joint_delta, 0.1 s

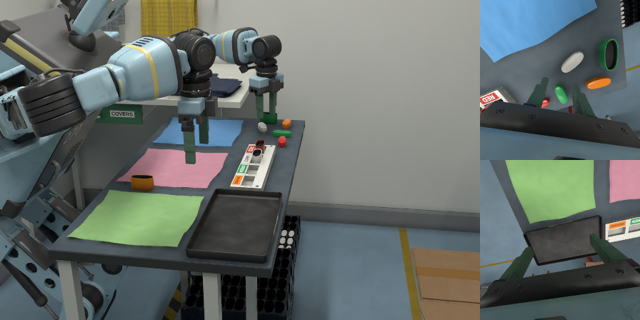R joints 148 48 -97 103 -72 98 -125, 505 -250 187, 0 0 -100, 0 100 0, 110. L joints 125 55 -85 87 90 -95 -5, 571 374 74, -1 0 -100, 59 81 0, 45. Torso joints 295. Base. Camera 811 -1400 642, -17 91 -38, 98 18 -2

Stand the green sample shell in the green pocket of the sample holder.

L495525507476493496540500 B500500500
